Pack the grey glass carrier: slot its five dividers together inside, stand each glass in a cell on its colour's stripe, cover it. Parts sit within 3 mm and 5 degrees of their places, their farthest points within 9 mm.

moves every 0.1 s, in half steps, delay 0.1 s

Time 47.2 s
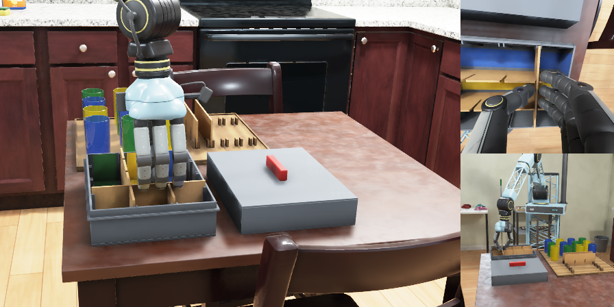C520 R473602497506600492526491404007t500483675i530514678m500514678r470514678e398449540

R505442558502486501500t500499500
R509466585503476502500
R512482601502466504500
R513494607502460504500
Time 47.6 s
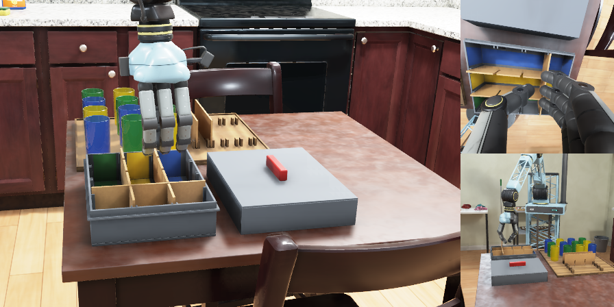C520 R474590508507600494535492407009t500483675i530515678m500515678r470515678e391440544

R513498607503458502500
R511500603503458502500
R511500603502460504500
R511500606504460505500
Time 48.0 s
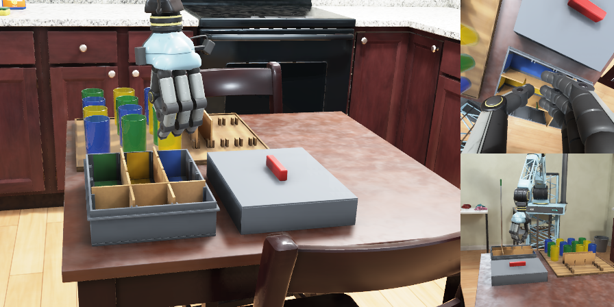C520 R476589529506600497560494420009t500483675i530515678m500515678r470515678e391439550

R511498606504460505500
R513498604502458504500
R511500606502458504500
R511500606502460504500
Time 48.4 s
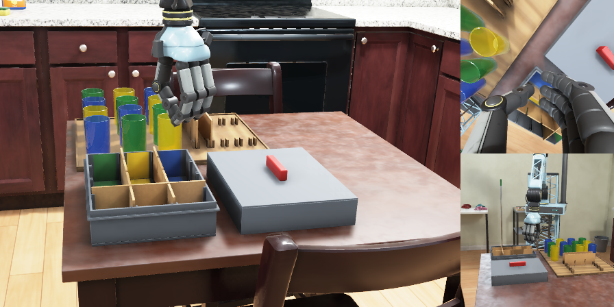C520 R478589551503600500580498441009t500483675i530515678m500515678r470515678e392440556

R513500604502460504500
R511500603502460504500
R511500606502460504500
R511500606501460503500
